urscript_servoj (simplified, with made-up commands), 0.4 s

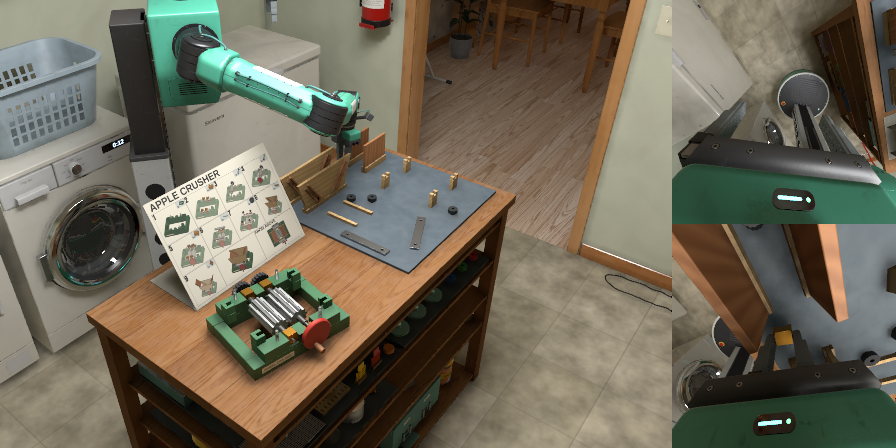R joints 74 38 -102 104 -107 75 44, 511 -163 58, -5 -3 -100, 44 -90 1, 26. L joints 109 68 -79 137 -63 104 -107, 353 280 429, -1 0 -100, 0 -100 0, 110. Torso joints 793. Base. Camera 69 -2018 1138, 18 80 -58, 98 -22 0
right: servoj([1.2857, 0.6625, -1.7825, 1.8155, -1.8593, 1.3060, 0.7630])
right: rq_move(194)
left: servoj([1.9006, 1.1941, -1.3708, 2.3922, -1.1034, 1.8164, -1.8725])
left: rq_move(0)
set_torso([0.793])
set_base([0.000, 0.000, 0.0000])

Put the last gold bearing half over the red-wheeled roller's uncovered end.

right: servoj([1.3946, 0.7072, -1.7078, 1.9153, -1.7466, 1.4280, 0.7756])
right: rq_move(227)
set_base([0.000, 0.000, -0.0003])
